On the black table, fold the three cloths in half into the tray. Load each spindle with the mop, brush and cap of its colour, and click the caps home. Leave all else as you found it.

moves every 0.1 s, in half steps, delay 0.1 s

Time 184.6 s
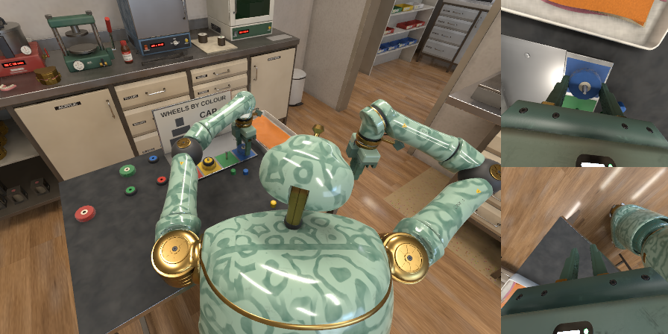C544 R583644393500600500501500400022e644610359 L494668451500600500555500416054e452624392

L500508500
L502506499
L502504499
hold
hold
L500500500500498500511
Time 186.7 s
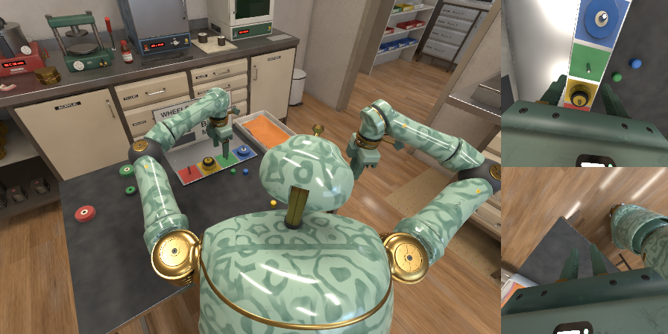C544 R583644393500600500501500400022e644610359 L468658435500600501556501417065e418619379

L422500449504500492500
L422500449504500492500
L422500449503502491500
L422500449503502491500
L420500450504500492500
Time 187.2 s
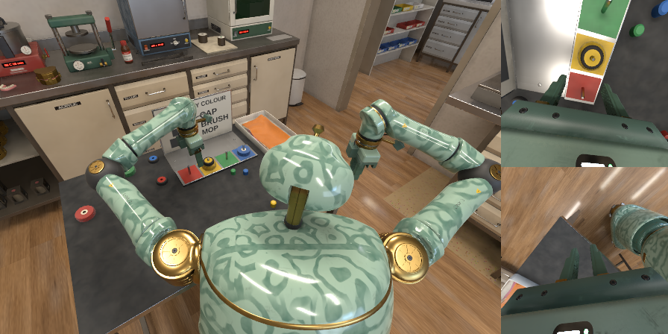C544 R583644393500600500501500400022e644610359 L446658421509599506555500416065e398624360

L418500454506500491500
L418502464505500489500
L413502479503500491500
L411502497504500492500
L411502514506500491500
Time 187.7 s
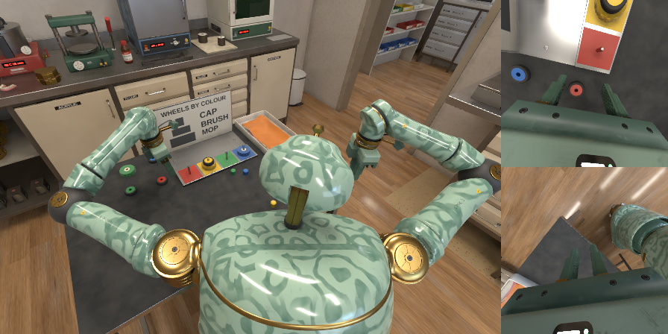C544 R583644393500600500501500400022e644610359 L423658413518598511555500416065e387629342

L415504531506500494500
L426506548
L442506564500498500500
L460508580
L477516581
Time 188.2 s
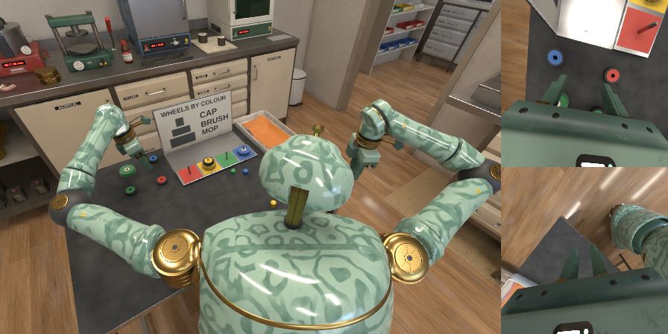C544 R583644393500600500501500400022e644610359 L403660425522596514555499417065e392629351

L493530568
L501538548
L508540526
L511538512
L509530506
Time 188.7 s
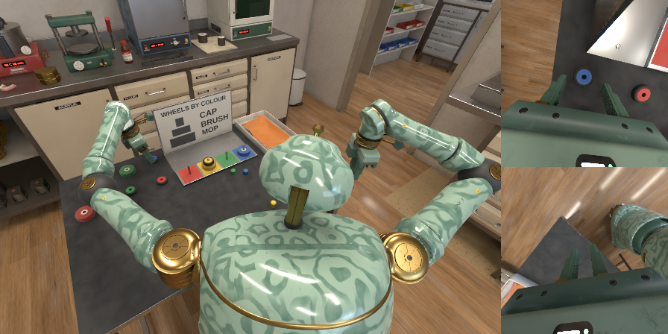C544 R583644393500600500501500400022e644610359 L401669439522597514555499417065e397633361

L507516503
L503506501
hold
hold
L500498500500500500494
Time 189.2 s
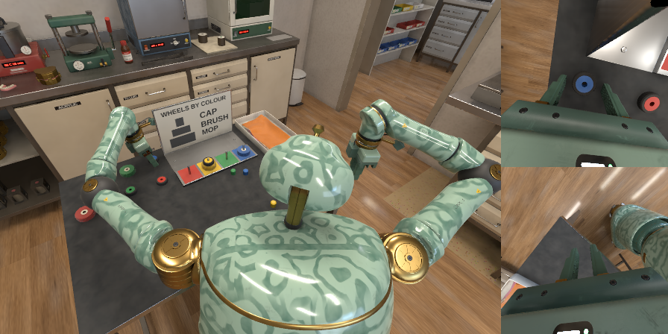C544 R583644393500600500501500400022e644610359 L402673440522597514555500417065e397634361

hold
L502498499500500500494
L501498497
L499498498502500499494
hold
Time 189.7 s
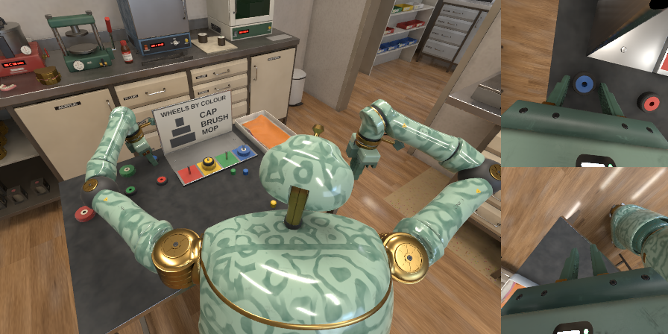C544 R583644393500600500501500400022e644610359 L402673440522597515555500417047e397634361

L502500499500500500494
hold
L499498498500500500494
L499498498
L499498498500500500494
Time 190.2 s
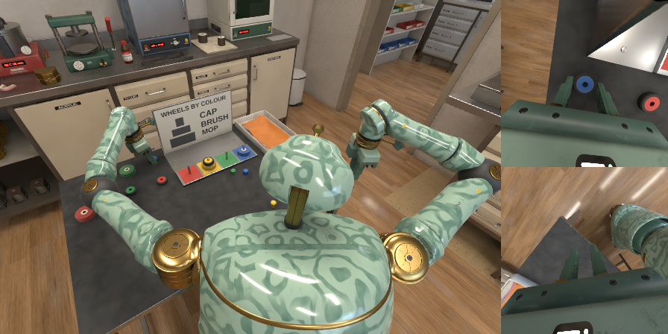C544 R583644393500600500501500400022e644610359 L402673440522597514555500417041e397634361

hold
L502498499
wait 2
L496486498
L494470494
L493454486
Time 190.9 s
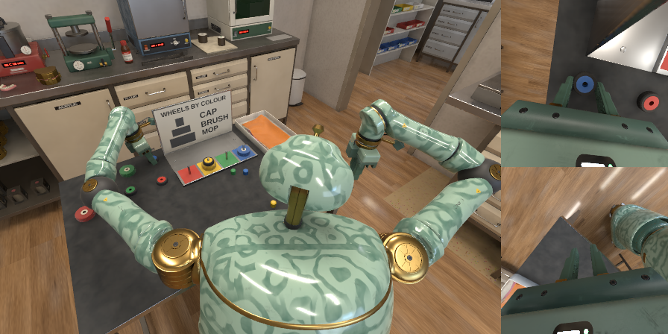C544 R583644393500600500501500400022e644610359 L402671439522596514555500417041e397633361

L492446474
L503454447
L518466423
L534476414
L553482421
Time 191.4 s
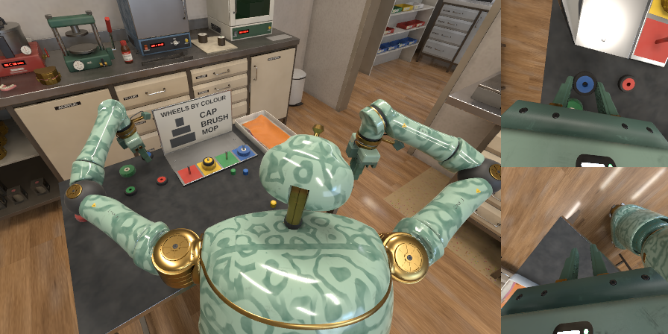C544 R583644393500600500501500400022e644610359 L403659426521597515556501417041e389630347

L570486436
L583488451
L594488471e501488502
L596490488e508484519
L596494510e519490545
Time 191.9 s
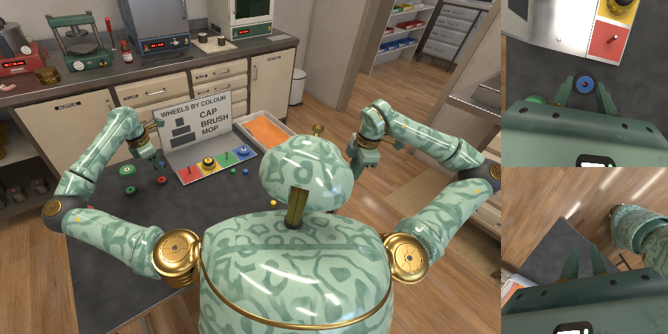C544 R583644393500600500501500400022e644610359 L424656413521597515556501417041e388628342

L595496530e528492563
L588498545e535490570
L584498550e541486569
L582498551e547490570
L583498552
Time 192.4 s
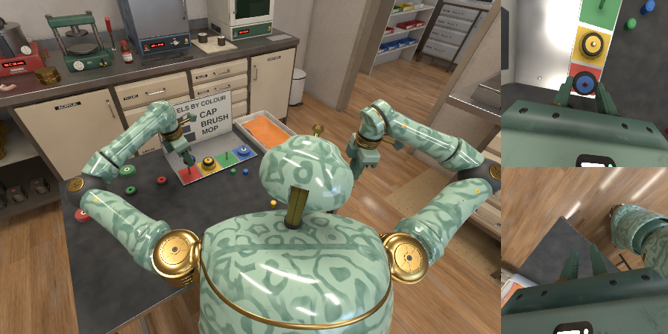C544 R583644393500600500501500400022e644610359 L449655423522597514555499417041e398625361

L583500555
L582500553
L582498551503500501500
L583498552
L582498553
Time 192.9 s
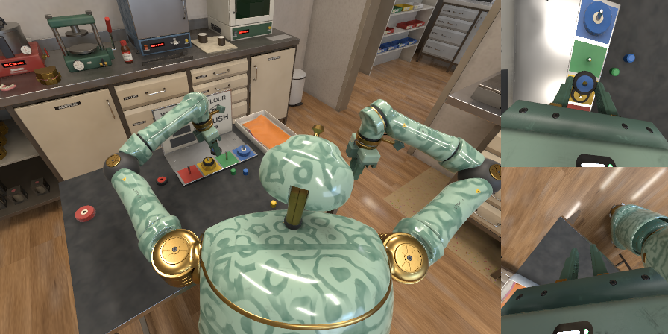C544 R583644393500600500501500400022e644610359 L472655437521597513555500417041e417623379

L581500552
L571500544
L558500536
L538502525
L524506515
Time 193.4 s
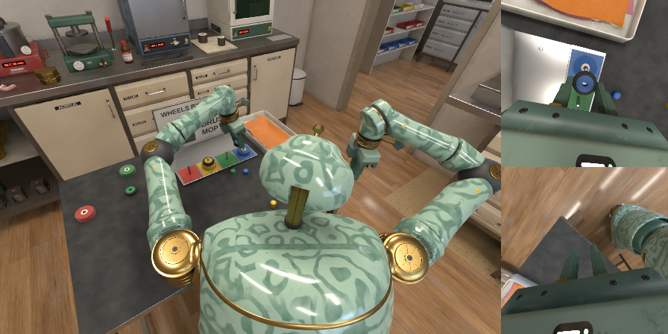C544 R583644393500600500501500400022e644610359 L491656449521597514555500417041e435622388

L513508508
L502506503
L500504500
hold
hold
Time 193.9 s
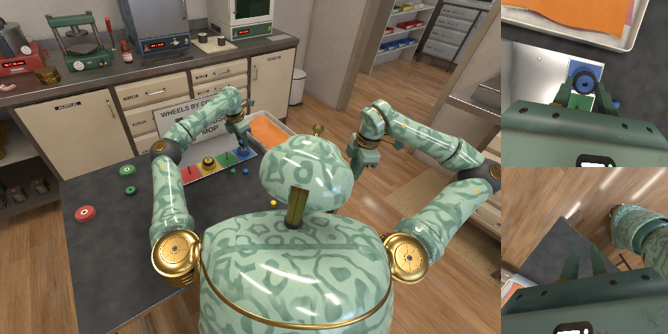C544 R583644393500600500501500400022e644610359 L494658451521597514555500417041e437623389

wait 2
L499500498
L499502498
L499504498
L499504498
L499504498
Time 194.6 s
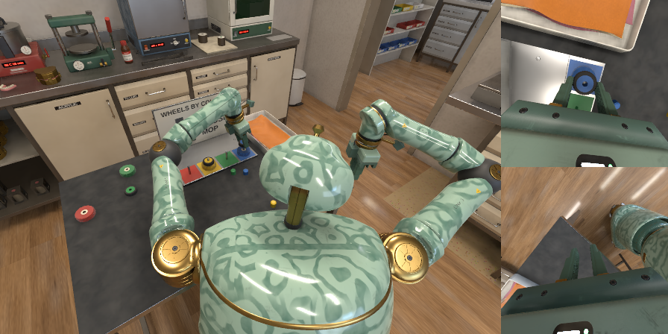C544 R583644393500600500501500400022e644610359 L494659451522597514555500417041e437624389

L499506498
L499508498
L499508498
L500508500
L502508499
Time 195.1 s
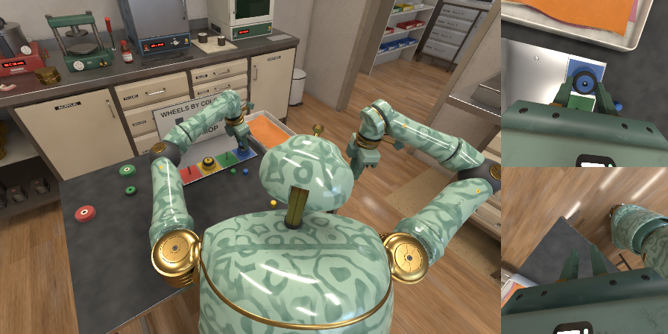C544 R583644393500600500501500400022e644610359 L493661451521597514555500417041e436625389

L501510497
L499510498
L499508498
L500508500
L500508500
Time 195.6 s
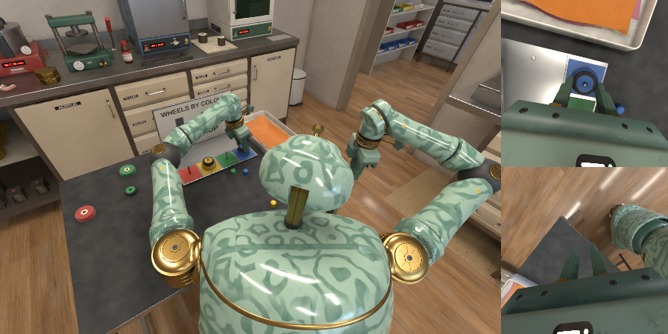C544 R583644393500600500501500400022e644610359 L494664451521597514555500417041e436627389

L501506497
L501502497
hold
hold
L500502500500500500535
hold
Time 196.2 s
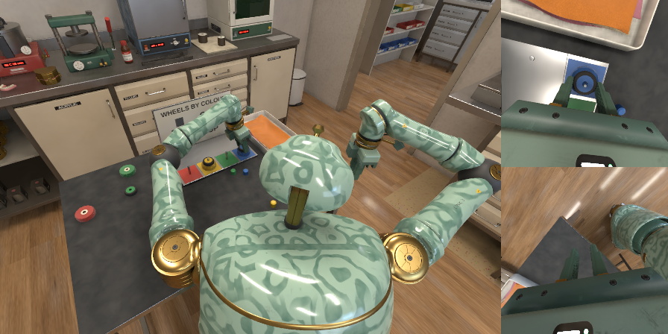C544 R583644393500600500501500400022e644610359 L494665451522597514555500417046e435627389

hold
hold
L498490497
L497478495
L488470489
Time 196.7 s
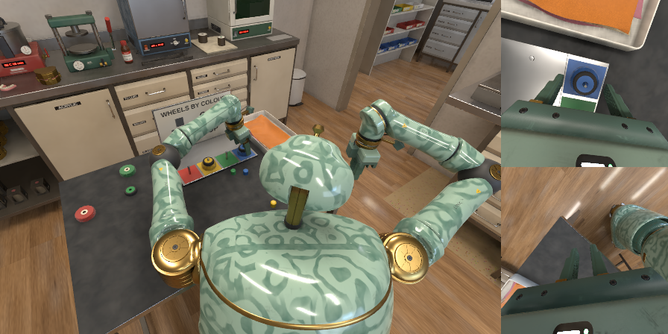C544 R583644393500600500501500400022e644610359 L493664451522597514555500417076e435626389

L469470480
L449476467
L431488455
L421498447497500502500
L417500445494500506500
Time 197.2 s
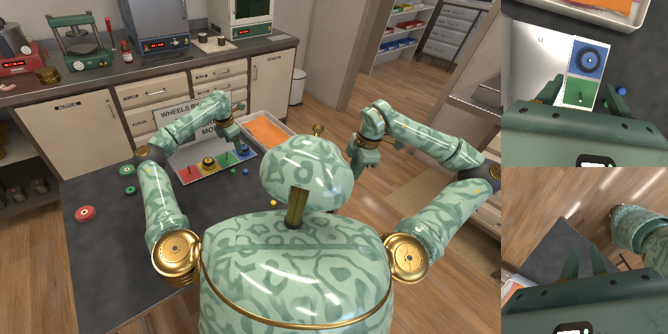C544 R583644393500600500501500400022e644610359 L480658442522597515555500417076e420625381

L417500445496502508500
L417500445494502509500
L414500444493500507500
L414500444493500507500
L416500443493500507500
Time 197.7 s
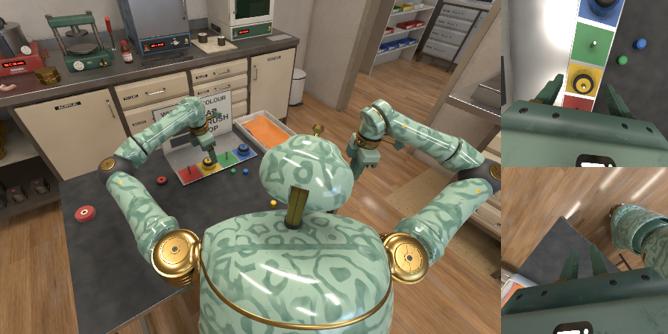C544 R583644393500600500501500400022e644610359 L457659428515598511555500416076e403624367

L417500445494500509500
L415500449494500509500
L411500454493500507500
L409502465493500507500
L404502480494500509500
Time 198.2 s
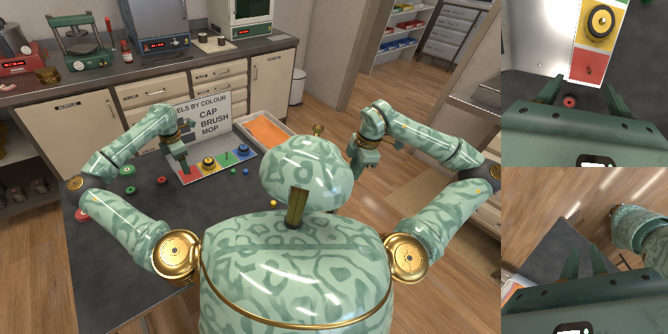C544 R583644393500600500501500400022e644610359 L433659414508599506555500417076e392625351

L403504495494500509500
L403504510494500509500
L404506519494500509500
L405506520
L406506522498500504500
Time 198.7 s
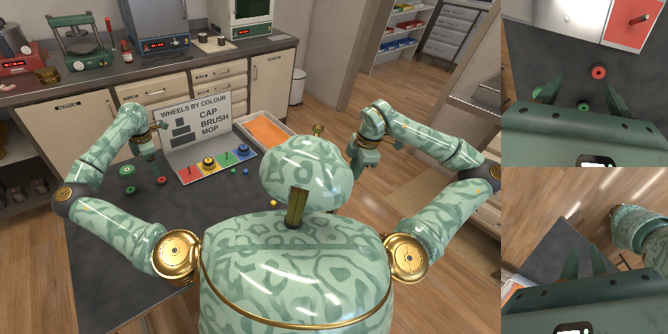C544 R583644393500600500501500400022e644610359 L407660416502600500555499416076e390627348

L405504523
L414512522
L429524516
L452534511
L477542506
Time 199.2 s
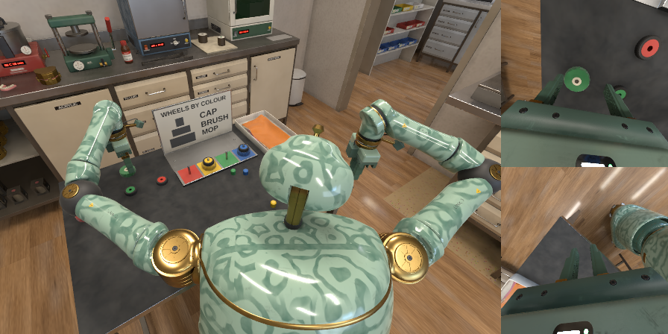C544 R583644393500600500501500400022e644610359 L384665421501600499555499416076e392629352

L494540502
L500530500
L500518500
L500508500
hold
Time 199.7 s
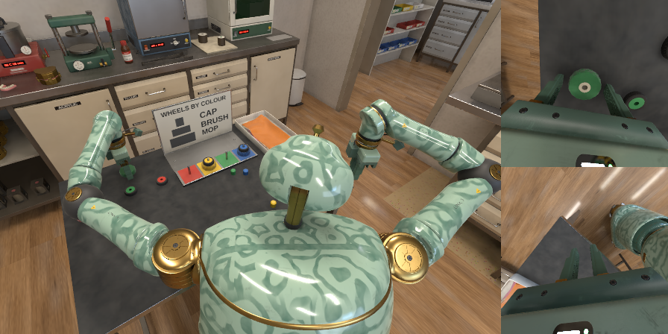C544 R583644393500600500501500400022e644610359 L383673422500600500555500416076e392633351

hold
L501498497500500500495
hold
L500498500500500500495
hold
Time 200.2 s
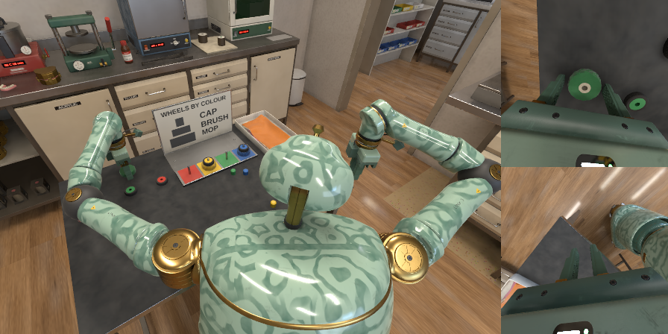C544 R583644393500600500501500400022e644610359 L383673422500600500555500416066e392633351

L500498500500500500495
hold
L501500497500500500495
hold
L500498500501500502495
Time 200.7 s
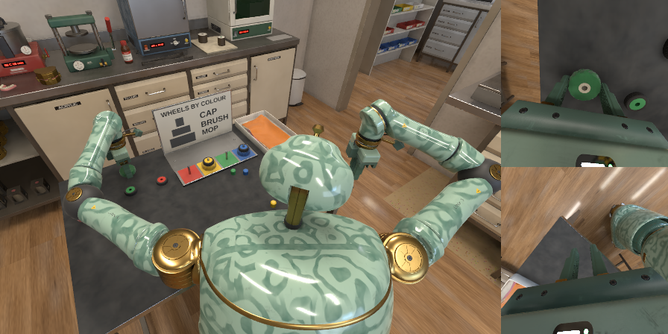C544 R583644393500600500501500400022e644610359 L383673422500600500555500416056e392633351

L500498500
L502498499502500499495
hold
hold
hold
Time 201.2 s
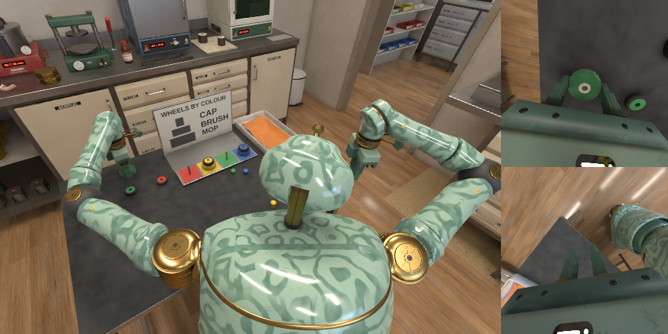C544 R583644393500600500501500400022e644610359 L383673422500600501555500416055e391633351

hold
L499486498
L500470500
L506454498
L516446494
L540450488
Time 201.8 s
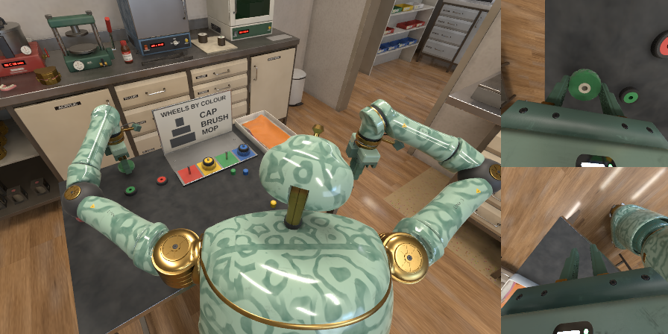C544 R583644393500600500501500400022e644610359 L384664422500600501555501416055e392629352

L569462480
L585476476
L590488476
L591492475
L591490475
